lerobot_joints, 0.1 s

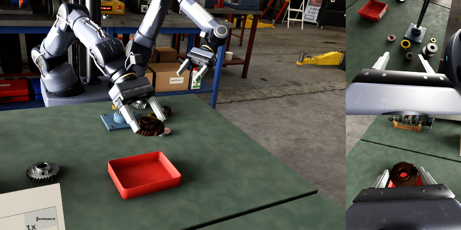R joints -26 60 -31 44 25 36 155, 792 -39 975, 71 28 -65, 37 -93 0, 83. L joints -13 15 -47 99 44 78 61, 444 267 965, 26 -72 -64, -94 -33 0, 78. Torso joints 402. Base. Camera 1486 -346 1362, -79 43 -43, 43 90 10
{"right_j1.pos": -25.7, "right_j2.pos": 59.9, "right_j3.pos": -31.3, "right_j4.pos": 43.5, "right_j5.pos": 25.3, "right_j6.pos": 36.4, "right_j7.pos": 155.3, "right_grip.pos": 76, "left_j1.pos": -12.6, "left_j2.pos": 15.4, "left_j3.pos": -46.7, "left_j4.pos": 98.6, "left_j5.pos": 44.0, "left_j6.pos": 77.9, "left_j7.pos": 60.7, "left_grip.pos": 71, "t1.pos": 401.8, "forward.pos": 0.0, "left.pos": 0.0, "turn_left.pos": 0.0}

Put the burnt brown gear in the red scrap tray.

{"right_j1.pos": -23.6, "right_j2.pos": 63.6, "right_j3.pos": -29.6, "right_j4.pos": 45.5, "right_j5.pos": 26.9, "right_j6.pos": 29.4, "right_j7.pos": 154.0, "right_grip.pos": 66, "left_j1.pos": -12.5, "left_j2.pos": 15.4, "left_j3.pos": -46.7, "left_j4.pos": 98.6, "left_j5.pos": 44.0, "left_j6.pos": 78.0, "left_j7.pos": 60.6, "left_grip.pos": 71, "t1.pos": 402.1, "forward.pos": -0.1, "left.pos": -0.1, "turn_left.pos": 0.0}
